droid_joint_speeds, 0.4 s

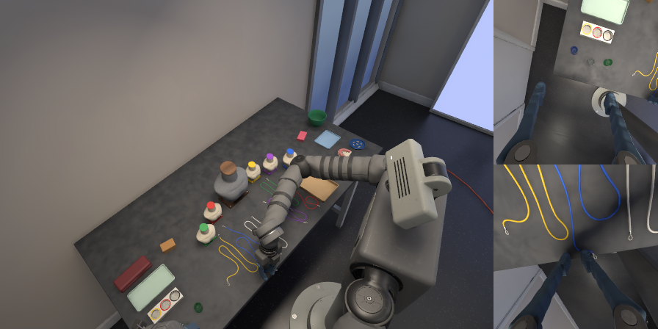R joints 72 1 -89 99 -137 99 -91, 358 168 869, -6 20 -98, -37 -91 -16, 21. L joints 81 87 -65 102 131 -118 46, 451 544 1068, 17 -2 -98, -15 -99 0, 124. Camera 158 538 1999, 37 -55 -75, -87 -49 -7

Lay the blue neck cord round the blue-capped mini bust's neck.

[0.01, -0.01, 0.02, 0.10, -0.06, 0.06, 0.26, 0.83, 0.00, 0.00, 0.00, 0.00, 0.00, 0.00, 0.00, 0.00]
